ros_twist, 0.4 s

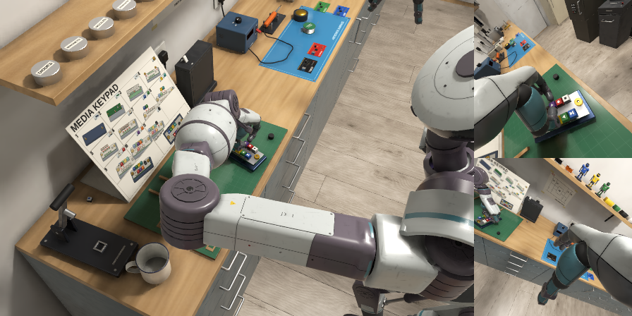R 327 -561 405, 0 0 -100, 100 -9 0, 119, tips 21 -14 152, 30 130 154, 6 130 155. L 637 -169 49, 2 9 -100, 18 98 10, 7, tips 24 -37 134, 27 -75 136, 9 -54 83. Camera 262 696 1097, 27 -58 -77, -90 -43 1

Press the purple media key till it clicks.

right_twist: {linear: {x: 0.000, y: 0.000, z: 0.000}, angular: {x: 0.00, y: 0.00, z: 0.00}}
right_gripper: {position: 0.119}
right_thumb: {thumb_x: 0.000, thumb_y: 0.000, thumb_z: 0.000}
right_index: {index_x: 0.000, index_y: 0.000, index_z: 0.000}
right_middle: {middle_x: 0.000, middle_y: 0.000, middle_z: 0.000}
left_twist: {linear: {x: -0.001, y: -0.004, z: 0.008}, angular: {x: 0.00, y: 0.00, z: 0.00}}
left_gripper: {position: 0.011}
left_thumb: {thumb_x: 0.000, thumb_y: -0.006, thumb_z: -0.001}
left_index: {index_x: 0.000, index_y: -0.002, index_z: -0.002}
left_middle: {middle_x: 0.000, middle_y: 0.001, middle_z: 0.014}
